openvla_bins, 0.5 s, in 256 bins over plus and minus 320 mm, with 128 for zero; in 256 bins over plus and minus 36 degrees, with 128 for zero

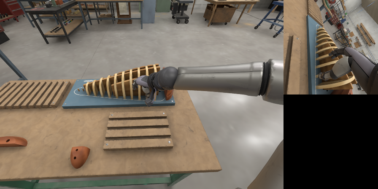R -2 -11 529, -5 51 86, -71 -62 33, 61, tips 13 2 105, 20 76 105, 5 76 105, -8 34 55. Base. Camera 533, 0 -69 -72

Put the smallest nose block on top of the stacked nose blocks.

103 156 120 104 152 191 193 128 128 128 128 128 128 128 128 128 128 128 128 128 128 128
